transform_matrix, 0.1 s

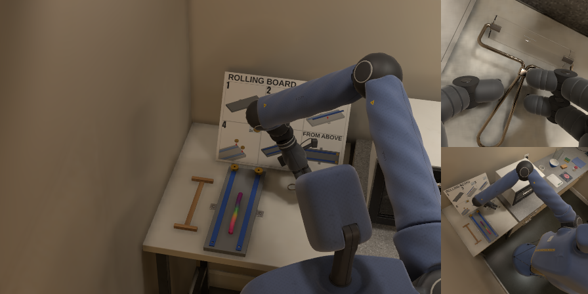R 814 -152 18, -17 -45 -88, -98 2 18, 21, tips 0 -23 159, 15 21 160, -15 21 160. Base. Camera -790 327 1527, 77 -9 -63, -12 -99 0
matrix: 0.065 -0.984 -0.168 0.814 -0.895 0.017 -0.446 -0.152 0.441 0.179 -0.879 0.018; gripper: 0.021; thumb: 0.000 -0.023 0.159; index: 0.015 0.021 0.160; middle: -0.015 0.021 0.160
base: 0.000 0.000 0.000

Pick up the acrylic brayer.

matrix: 0.065 -0.984 -0.167 0.814 -0.895 0.016 -0.445 -0.152 0.440 0.179 -0.880 0.018; gripper: 0.015; thumb: 0.000 -0.018 0.159; index: 0.015 0.017 0.160; middle: -0.015 0.017 0.160
